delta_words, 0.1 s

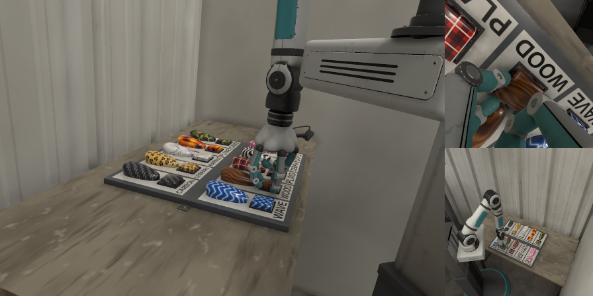R 151 295 680, 1 100 0, -48 0 -88, 46, tips 0 -29 146, -20 6 93, 18 25 149, -20 27 147, -31 -10 147. Base. Camera 330, 3 31 95, 100 -9 0

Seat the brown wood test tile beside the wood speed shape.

R right 0 open 8t500493499i500500500m503504499r498504500l495498500 B500500500
